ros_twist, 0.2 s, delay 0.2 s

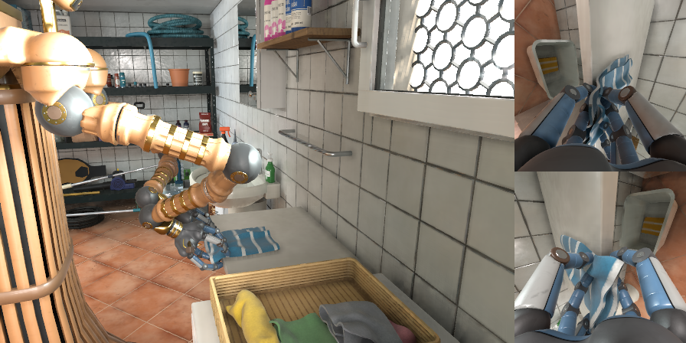R 488 -68 0, 80 -4 -60, -39 73 -57, 44, tips 0 -29 178, 34 3 179, 3 34 179, -30 -2 178. L 484 70 28, 81 -4 -58, 45 69 57, 6, tips 0 12 180, 17 -3 181, 6 -14 182, -10 1 181. Base. Camera 253 -1242 611, 29 92 -25, 95 -30 -1

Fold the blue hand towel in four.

right_twist: {linear: {x: -0.007, y: 0.002, z: 0.010}, angular: {x: -0.01, y: -0.02, z: -0.01}}
right_gripper: {position: 0.024}
right_thumb: {thumb_x: 0.000, thumb_y: 0.000, thumb_z: 0.000}
right_index: {index_x: 0.000, index_y: 0.000, index_z: 0.000}
right_middle: {middle_x: 0.000, middle_y: 0.000, middle_z: 0.000}
right_ring: {ring_x: 0.000, ring_y: 0.000, ring_z: 0.000}
left_twist: {linear: {x: 0.000, y: 0.000, z: 0.000}, angular: {x: 0.00, y: 0.00, z: 0.00}}
left_gripper: {position: 0.000}
left_thumb: {thumb_x: 0.000, thumb_y: 0.000, thumb_z: 0.000}
left_index: {index_x: 0.000, index_y: 0.000, index_z: 0.000}
left_middle: {middle_x: 0.000, middle_y: 0.000, middle_z: 0.000}
left_ring: {ring_x: 0.000, ring_y: 0.000, ring_z: 0.000}
cmd_vel: {linear: {x: 0.000, y: 0.000}, angular: {z: 0.00}}
